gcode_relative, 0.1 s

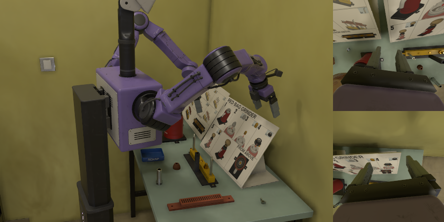R 567 -230 333, 44 1 -90, 3 -100 0, 94. L 481 166 214, 26 -5 -96, -43 -90 -7, 42. Base. Camera -346 -1210 814, 40 84 -36, 91 -42 1

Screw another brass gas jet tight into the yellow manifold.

T2 G91 G1 X6.0 Y22.7 Z3.9 A-0.4 B-0.9 C3.5 S42.5
